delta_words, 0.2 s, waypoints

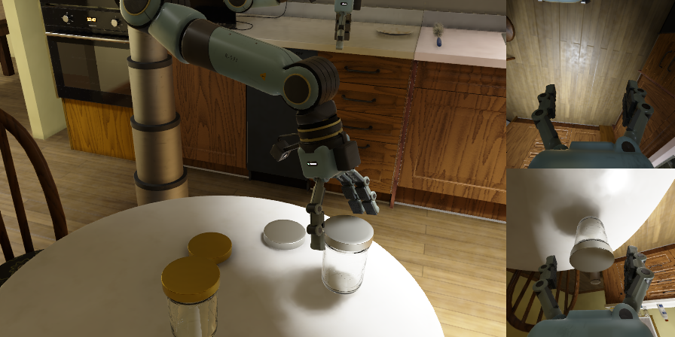R 141 426 601, 26 94 -23, 68 -1 74, 104. L 260 340 1425, 0 100 0, 22 0 98, 104. Camera 527, 0 47 88, 100 -1 0

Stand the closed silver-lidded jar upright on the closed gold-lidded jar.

R right 3 down 9 near 3 tipaway 0 L right 0
